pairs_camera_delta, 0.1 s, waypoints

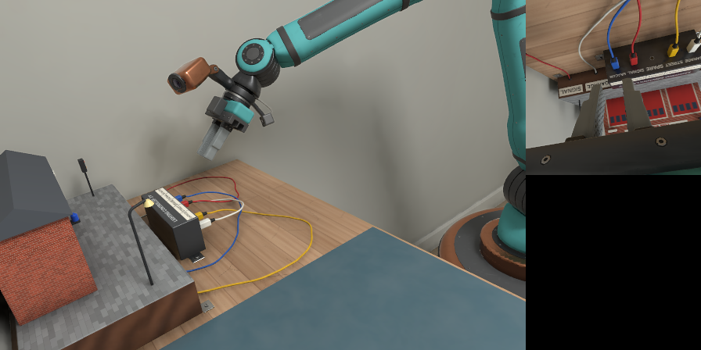R -121 -48 835, -50 87 -4, 55 28 -79, 22. Base. Camera 403, -14 -90 -41

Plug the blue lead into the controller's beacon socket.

done
